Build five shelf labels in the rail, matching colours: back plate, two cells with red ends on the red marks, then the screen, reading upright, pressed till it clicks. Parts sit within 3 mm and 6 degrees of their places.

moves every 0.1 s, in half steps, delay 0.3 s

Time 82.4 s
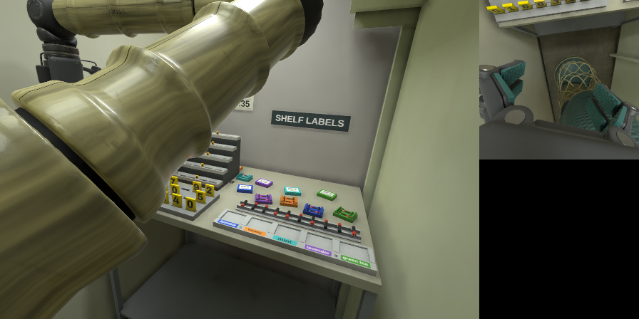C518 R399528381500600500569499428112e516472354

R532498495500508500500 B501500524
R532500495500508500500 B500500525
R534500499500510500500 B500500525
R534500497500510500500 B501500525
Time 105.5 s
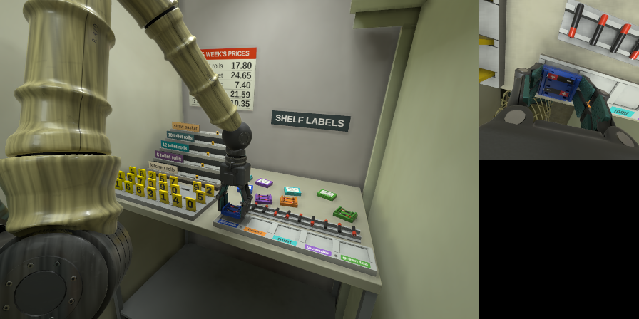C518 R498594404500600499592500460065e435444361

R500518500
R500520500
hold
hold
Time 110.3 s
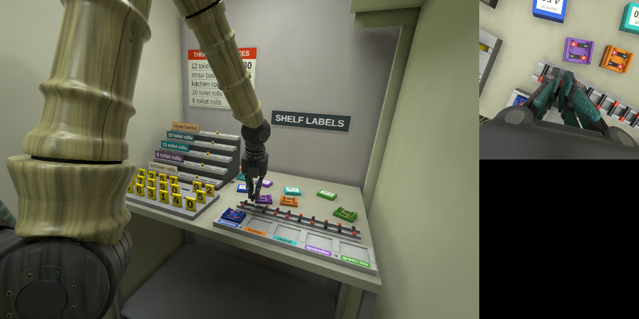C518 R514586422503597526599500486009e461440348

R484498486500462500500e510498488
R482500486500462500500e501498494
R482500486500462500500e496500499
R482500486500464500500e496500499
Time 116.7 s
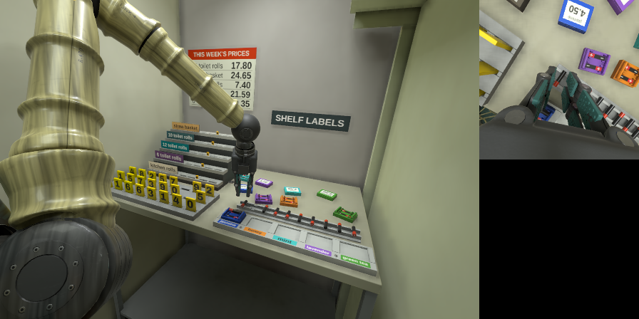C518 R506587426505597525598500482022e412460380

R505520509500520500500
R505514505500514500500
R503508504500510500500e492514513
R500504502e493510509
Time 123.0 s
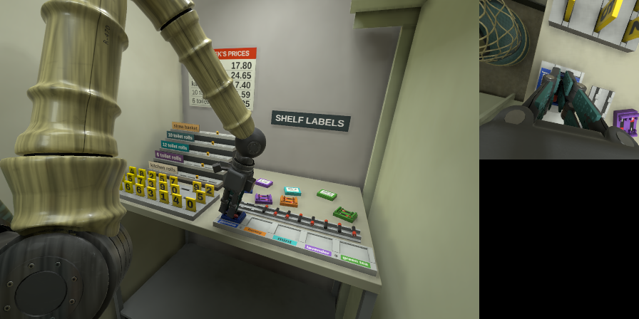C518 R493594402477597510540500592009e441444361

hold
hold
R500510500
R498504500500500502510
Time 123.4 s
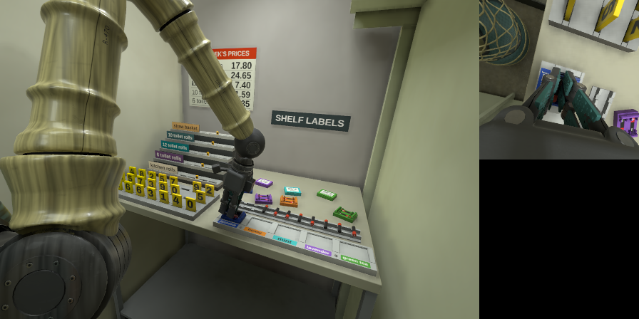C518 R493594402477597510540500592009e441444362

R498502500500500502505
hold
R500502500
R500500500
R500486500
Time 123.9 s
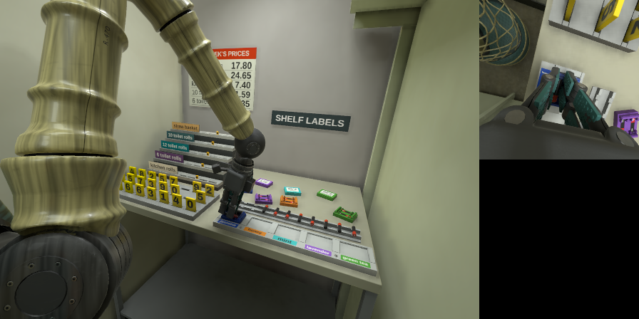C518 R493594402477597510540500592014e441444361

R500472502500502500500e476494487
R501466508500510498500e465498493
R502472516500520498500e460504502
R505484523500530498500e460510514
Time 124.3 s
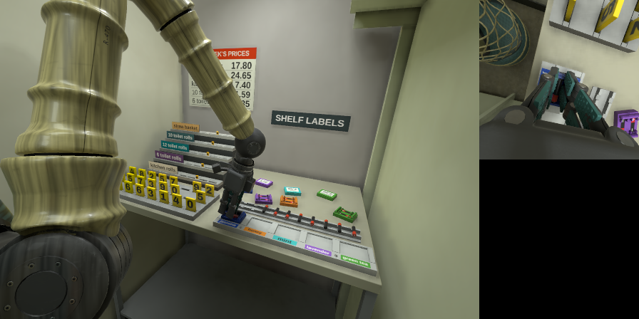C518 R494591402476597510540500591014e439443360

R508492527498536498540e459516522
R506494529497538496540e460518528
R506496529497538496540e458520530
R506498529497540496536e458524532
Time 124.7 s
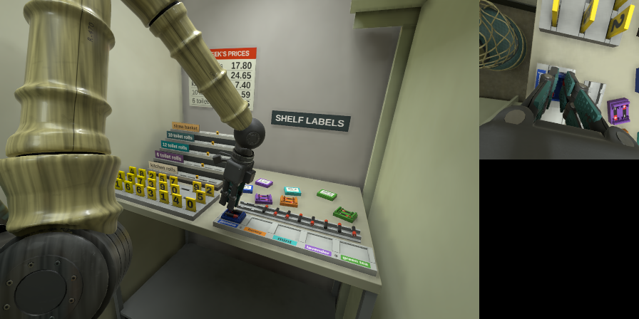C518 R495587407480597514558500581015e430445362

R506502529498540498500e460526532
R506502529498538498500e460528534
R508500529498538498500e460530534
R508500529497538496500e458530532
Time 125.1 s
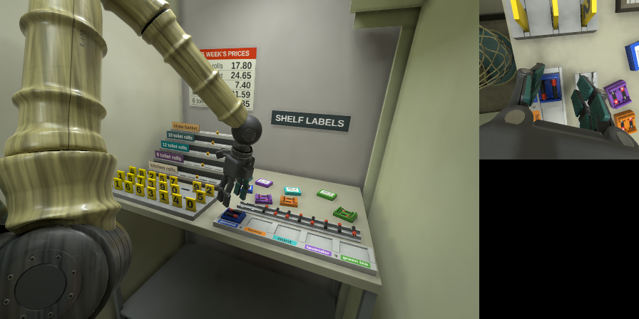C518 R496587412486598516577500564066e421450369

R506500529498540498500e458532534
R506500529498540498500e460534534
R508500529498538498500e462536534
R508500527496538499500
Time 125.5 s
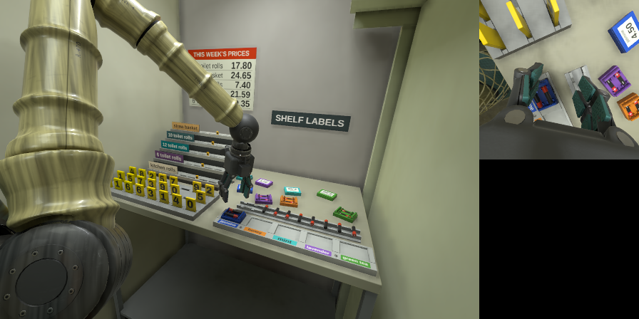C518 R498587419493598517592500539066e412457377

R506500527496538499500
R506502529496538501500
R506502527498538500500e472540532
R508500529498538500500e468544533
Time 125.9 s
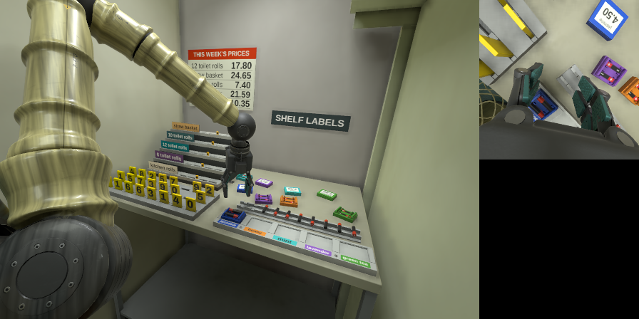C518 R500587426499599515600500507066e404465384

R506500529496540501500
R506500529496540501500
R508502527496538501500
R508500527498538500500e484538529
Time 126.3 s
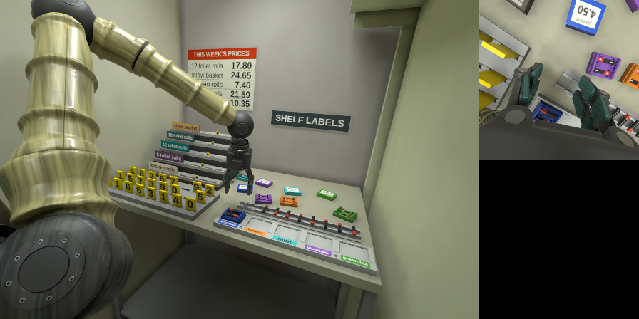C518 R501587432503599513598500478066e399474391

R506500527498538500500e484540531
R506500529498538500500e488538528
R506500527496538503500e494536527
R506500527496538503500e496536527
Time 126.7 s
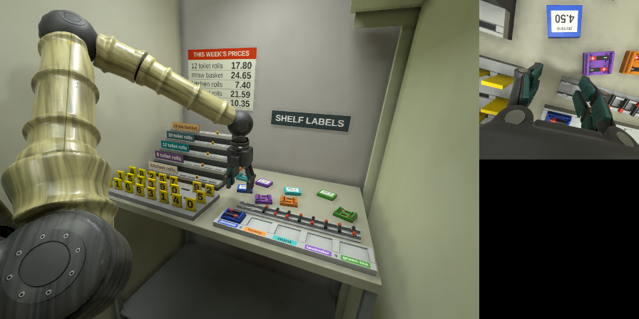C518 R503587437505599509589500454066e395482397

R506500529498538502500e497534525
R506502529498540502500
R508500527498540502500
R508500527498538502500
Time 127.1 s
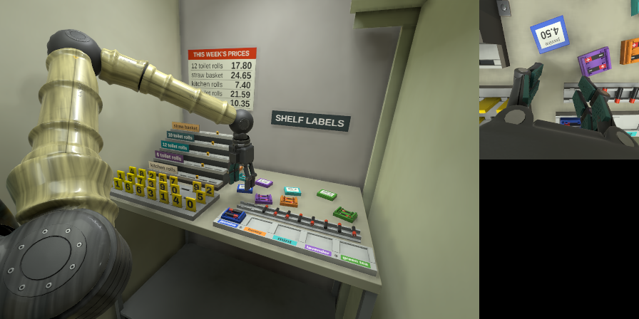C518 R504588444506600505569500428066e394490403

R506502527498538502500e505530523
R506500529499538504500e505530523
R506500529499538504500e509528523
R506500527501538504500e511524521
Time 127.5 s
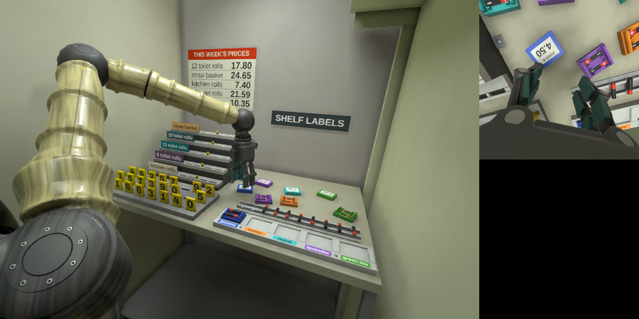C518 R506588451505600502545499411066e395496408

R506502527500538502500
R506508527500538502500
R506516525501534504500
R505522521501528504500e513526518
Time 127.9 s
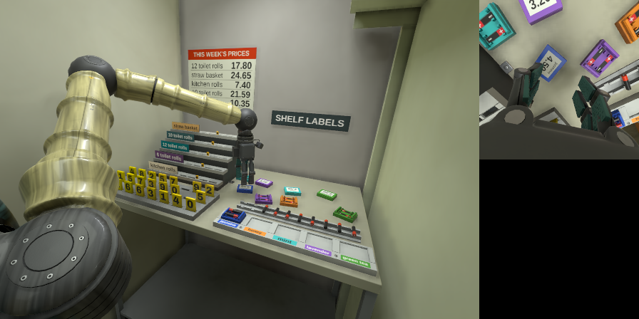C518 R507588456503600500521500402066e398502413

R505522518500524502500
R502518512500516500500
R501510506500510500500
R500506502
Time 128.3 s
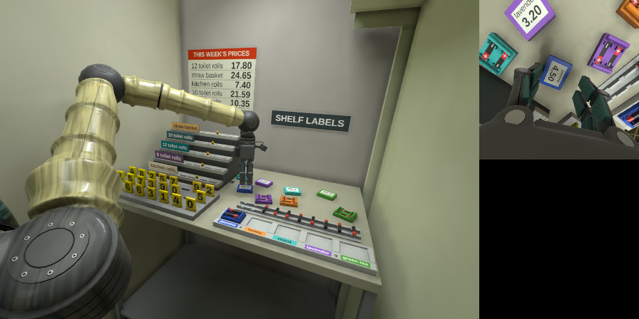C518 R509592462500600499495499400066e400507417

hold
hold
R500500498
hold
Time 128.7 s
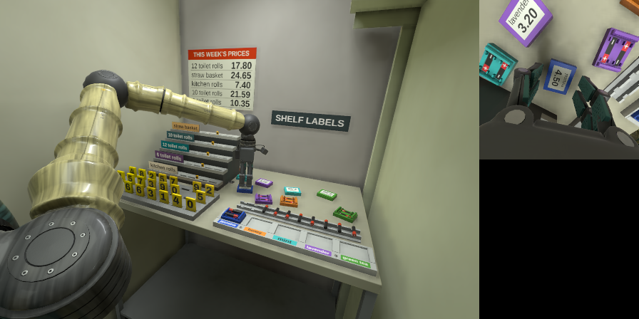C518 R509594463500600499491499400066e401509418

hold
hold
R500510498
R500522498500502500500
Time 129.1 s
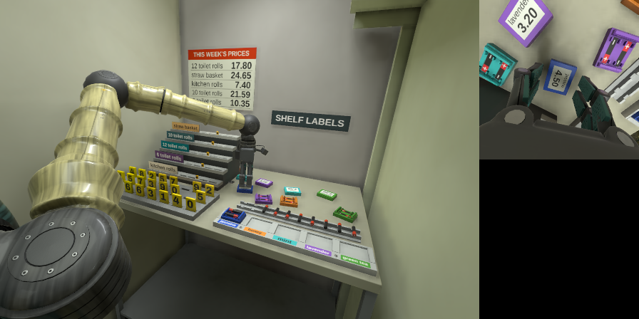C518 R509594463500600499491499400066e401509418

R500528498
R500526498e499516508
R500520498e499514506
R498512500e501508504
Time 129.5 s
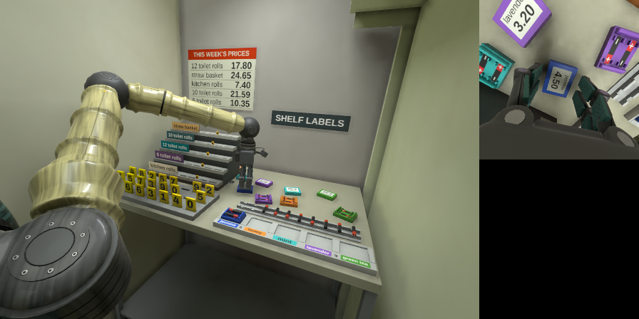C518 R509598463500600499490499401066e401510418

R498506500e502502502
hold
hold
R500498500502500500460
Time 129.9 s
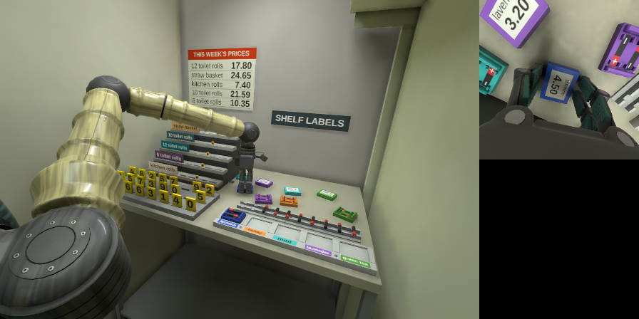C518 R509601462500600499490499401066e401512419

R500498500502500500460
R500498500500500500460
R500500500500500500490
R500496500500500500490
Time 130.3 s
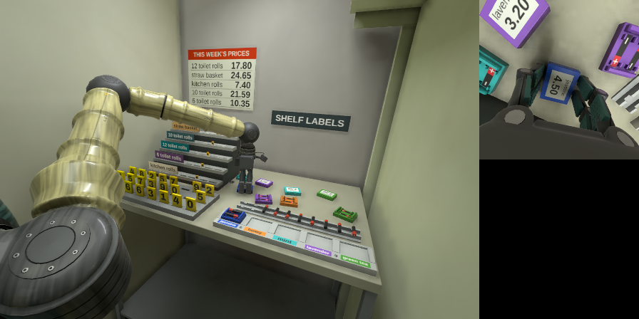C518 R509601462500600500490500401051e401512419

R498482498500500500490
R498468498500498500500e497490494
R497456492500490500500e496480488
R498452484500480500500e495470482
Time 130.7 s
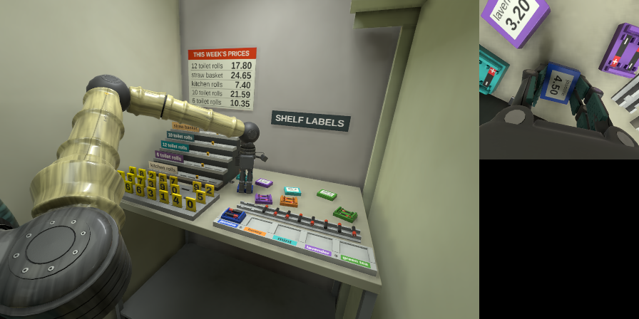C518 R509599462500600500490500400051e401511419

R497454476500470500500e495462479
R494460473500464500500e495462479
R494474471498462500500e495466479
R494484473498460500500e497470480
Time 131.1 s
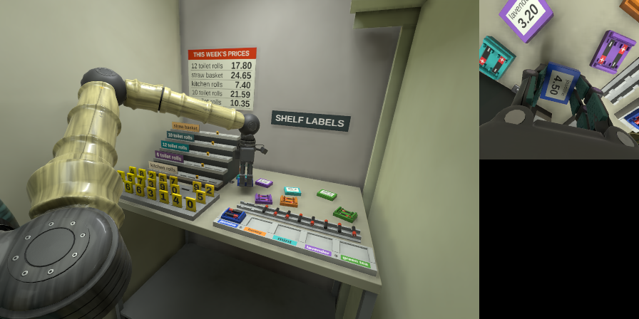C518 R508591460500600500504500400051e400505415

R494494473500460500500e497472482
R494496473500462500500e497472482
R494498471500462500500e497474482
R494500471500462500500e499474482
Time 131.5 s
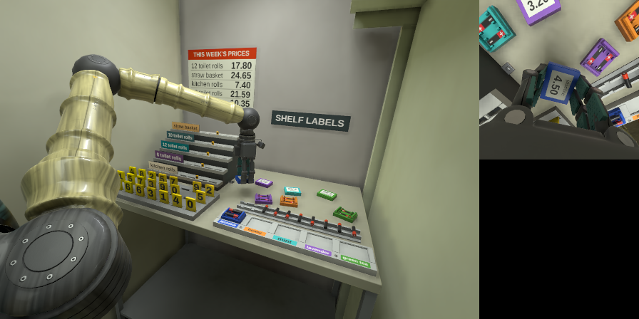C518 R507587453500600500536500407051e399498411

R494500471498462500500e499474482
R494498471498460500500e501474482
R494498473500460500500e501474482
R494498473500462500500e501472480
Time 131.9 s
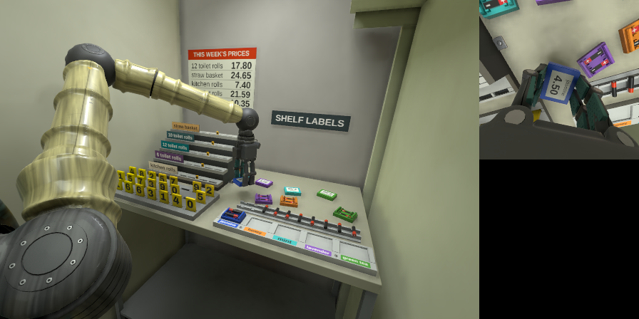C518 R506587447500600500561500421051e399492407

R494498473500462500500e503472479
R494500471500462500500e505472479
R494500473500462500500e505472477
R494498471500462500500e505472477
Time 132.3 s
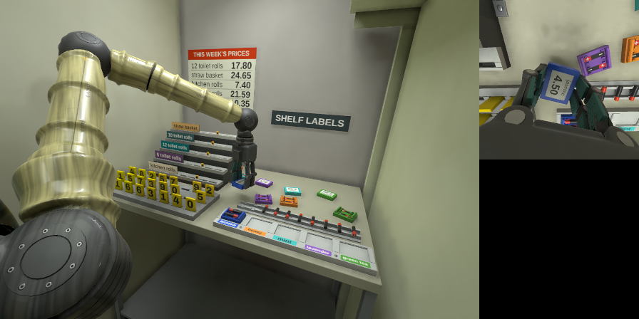C518 R504587441500600500582500442051e399486403

R494498473500462500500e507470477
R494498471500462500500e509470477
R496498470500460500500e509472477
R494498473500460500500
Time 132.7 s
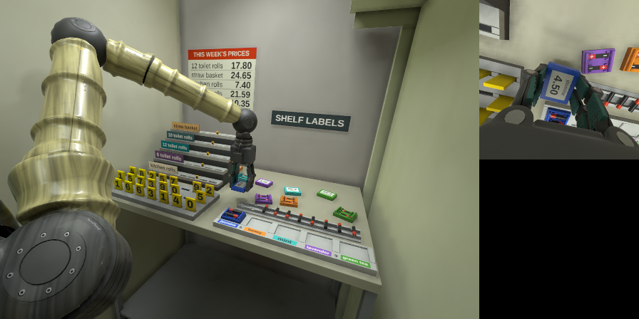C518 R503587435500600500594500465051e401479397

R494500473498462500500
R494500473498462500500
R494500471500462500500e512470474
R494498471500462500500e510470472
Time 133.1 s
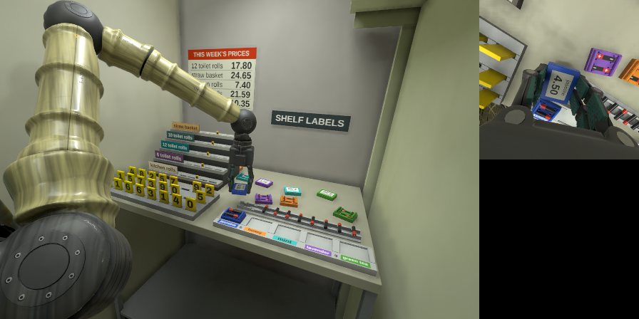C518 R502587429500600500600500494051e403473392

R494498471500462500500e512470472
R494498473500460500500e516470469
R494498473500460500500e516470467
R494498471500462500500e518470469
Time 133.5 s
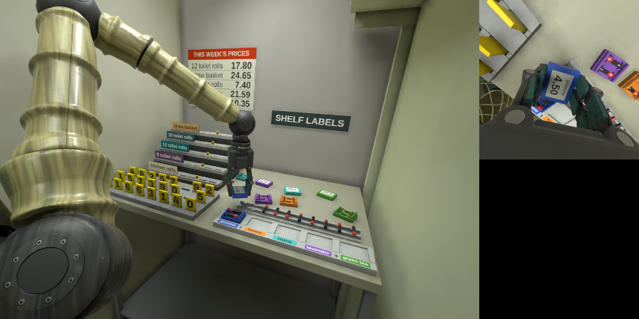C518 R501587422500600500597500526051e406466386

R494498473500462500500e520470469
R494500473500462500500e519470467
R494500473500462500500e521472467
R494498471500462500500e523470464
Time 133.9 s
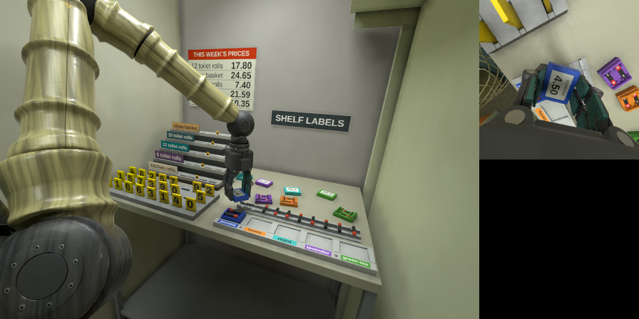C518 R500587416500600500585500553051e409459379

R494498471500462500500e523472464
R496500470500462500500e523474464
R494502475500462500500
R495504477500464500500
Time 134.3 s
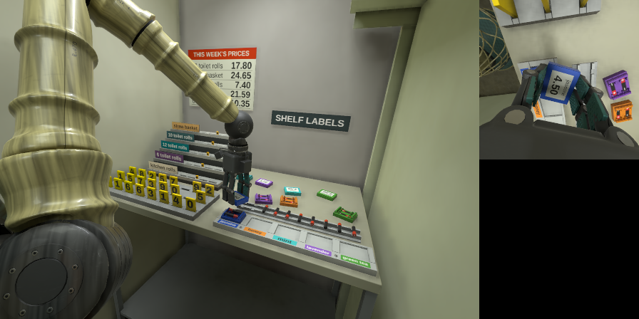C518 R499587411500600500569500573051e414453371

R495510477498470500500
R497512482498478500500
R496512488500484500500
R497508492500490500500e510496497
